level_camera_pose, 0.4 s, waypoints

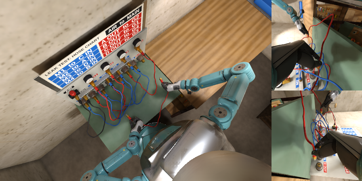R 204 1177 352, -51 68 54, -84 -23 -49, 0, tips 15 38 125, 17 55 126, 6 44 67. L -21 1156 89, -48 72 49, -72 0 -70, 0, tips 13 -35 125, 16 -52 126, 6 -44 67. Base. Camera 2104, 0 97 25, 100 0 0
R551794338449568554416477451000t500500500i500500500m500500500 L495789272452572549428500430000t500500500i500500500m500500500 B500500500

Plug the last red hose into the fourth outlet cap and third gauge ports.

R537793354437566540430474433000t501510497i501492497 L503771294455573552424500435000t503491498i502509497m500500501
